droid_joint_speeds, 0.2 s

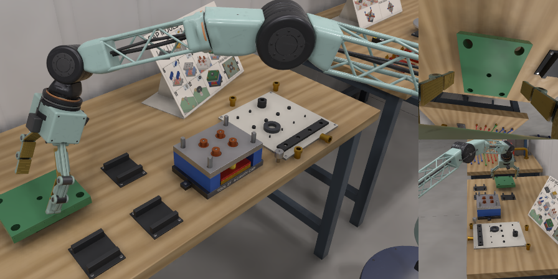R joints 43 70 35 23 56 128, 992 -741 63, 47 0 -88, 0 100 0, 176. Torso joints 56. Camera 1166 99 780, -53 -60 -60, -75 66 0

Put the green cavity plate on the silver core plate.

[0.00, 0.01, 0.02, 0.01, -0.03, -0.01, 0.00, 0.000]
